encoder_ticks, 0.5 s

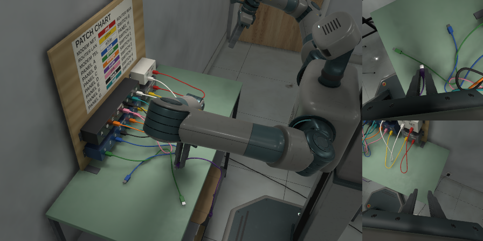R joints 100 83 -69 127 -79 98 -150, 453 -437 270, 30 8 -95, 26 -97 0, 34. L joints 113 25 -126 126 -91 72 -13, 487 170 56, 8 24 -97, 95 -31 0, 14. Torso joints 633. Base. Camera 211 977 1054, 24 -70 -67, -94 -34 2
3183,2996,1266,3490,1148,3165,347,34,3333,2333,618,3476,1018,2866,1897,14,633,0,0,2048

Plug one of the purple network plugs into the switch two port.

3183,2996,1266,3490,1148,3165,347,34,3333,2333,618,3476,1018,2866,1897,0,633,0,0,2048
